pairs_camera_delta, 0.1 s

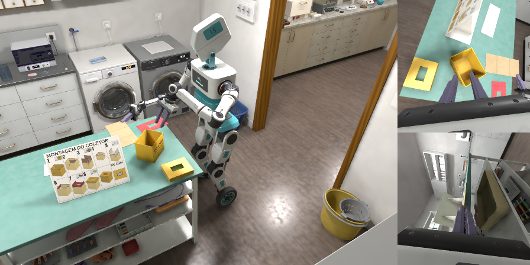R -583 -82 2303, -45 54 -71, 0 80 61, 2. L -244 -57 1864, -41 78 47, -73 -59 34, 36. Base. Camera 1348, 1 -79 -61

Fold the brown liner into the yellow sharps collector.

R: position x=+0 y=-1 z=-1 rotation rx=+0.4 ry=+0.0 rz=+0.0 grip=-1 | L: position x=-1 y=+0 z=+0 | base forward=+0 left=+0 turn_left=+0.0
